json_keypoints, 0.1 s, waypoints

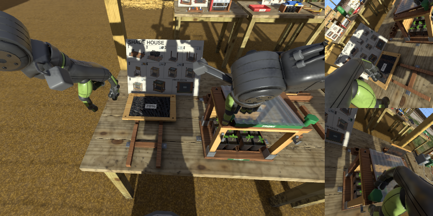R 387 -184 271, -2 -1 -100, 82 -57 -1, 42, tips 15 18 125, 24 75 125, 6 75 125, -9 40 66, -21 39 60. L 383 176 318, 2 3 -100, -81 58 0, 44, tips 16 -17 124, 24 -76 125, 6 -76 125, -10 -40 66, -21 -39 60. Base. Head 2 48. Camera 101 3 608, 67 3 -74, 4 -100 0
{"right": {"points": [389.6, -183.0, 391.3, 361.9, -165.8, 271.7, 412.9, -201.6, 271.0], "thumb": [15.3, 17.9, 124.6], "index": [23.7, 75.1, 125.4], "middle": [6.3, 75.5, 125.3], "ring": [-9.5, 40.0, 65.9], "little": [-21.0, 38.8, 59.6]}, "left": {"points": [380.9, 171.7, 438.1, 357.0, 194.3, 318.3, 409.0, 157.0, 318.0], "thumb": [15.6, -16.8, 123.9], "index": [23.5, -75.7, 125.1], "middle": [5.9, -76.0, 124.9], "ring": [-10.2, -40.5, 65.6], "little": [-21.3, -38.5, 59.6]}, "base": [0.0, 0.0, 0.000], "head": [0.041, 0.833]}

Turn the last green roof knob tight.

{"right": {"points": [390.0, -182.9, 391.1, 361.9, -164.9, 271.6, 412.9, -201.5, 270.6], "thumb": [15.4, 17.9, 124.6], "index": [24.3, 75.5, 125.4], "middle": [6.3, 75.4, 125.3], "ring": [-9.5, 40.0, 66.0], "little": [-20.8, 38.8, 59.1]}, "left": {"points": [381.3, 173.3, 437.5, 357.4, 196.2, 317.7, 409.8, 158.2, 317.4], "thumb": [15.5, -17.0, 123.9], "index": [23.6, -75.8, 124.9], "middle": [5.9, -76.1, 124.9], "ring": [-10.3, -40.3, 65.2], "little": [-20.9, -38.6, 59.6]}, "base": [0.1, -0.1, 0.000], "head": [0.030, 0.829]}
